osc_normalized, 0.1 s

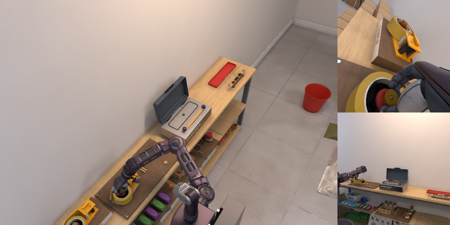R 506 1 862, 0 0 -100, 47 88 0, 33, tips 12 16 104, 20 62 105, 5 62 105, -8 34 56, -18 33 50. Base. Camera -246 536 2390, 41 -56 -72, -82 -56 -3

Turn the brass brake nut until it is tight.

[0.000, 0.000, 0.000, -0.005, 0.000, 0.119, 0.18, 0.000, 0.000, 0.000, 0.000, 0.000, 0.000, 0.000, 0.000, 0.000, 0.000, 0.000, 0.000, 0.000, 0.000, 0.000, 0.000, 0.000, 0.000]
